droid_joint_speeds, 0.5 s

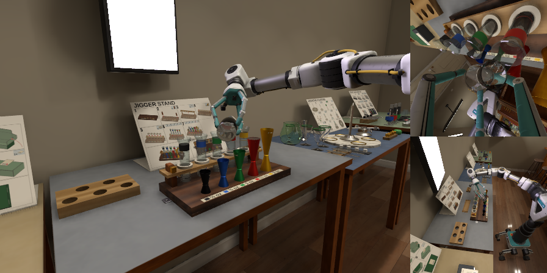R joints 108 44 -114 51 -25 110 -34, 579 -220 192, -47 68 -57, -77 -63 -11, 51, tips 0 -43 201, 21 17 201, -19 16 202. Torso joints 250. Base. Camera 145 302 308, 71 -67 -21, -69 -73 -3

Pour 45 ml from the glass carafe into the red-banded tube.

[-0.01, -0.02, -0.03, -0.06, 0.08, 0.05, -0.02, 0.79, 0.000, 0.000, 0.000, 0.000, 0.000, 0.000, 0.000, 0.000, 0.000, -0.002, 0.000, 0.000, 0.000]
